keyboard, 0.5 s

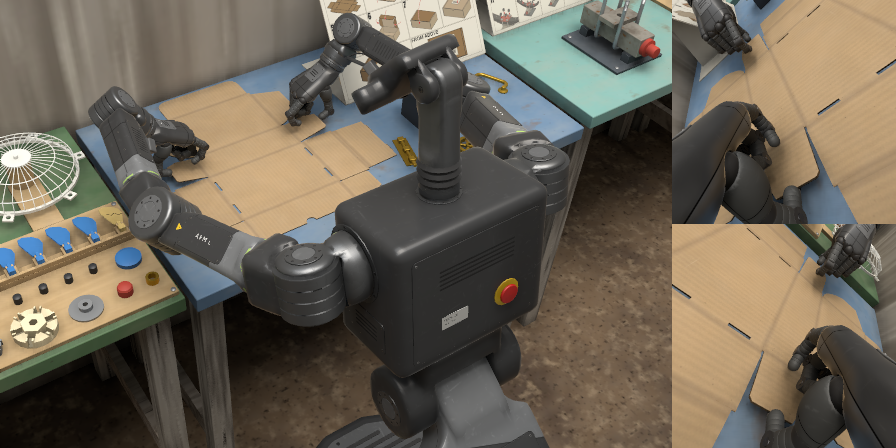R -19 1195 1555, -6 100 -4, -84 -7 -54, 29, tips 17 16 108, 16 76 108, 6 43 74, -10 40 66, -21 39 60. L -277 1195 1385, 6 100 4, -83 7 -55, 29, tips 17 -16 108, 16 -76 107, 6 -44 74, -10 -40 66, -21 -39 60. Base. Camera 1211, 2 69 72, 100 -3 0

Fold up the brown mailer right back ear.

R> a12 r25 s10 x6 thumb -1 2 -2 L> d13 r26 w7 x5 thumb 0 -2 -2
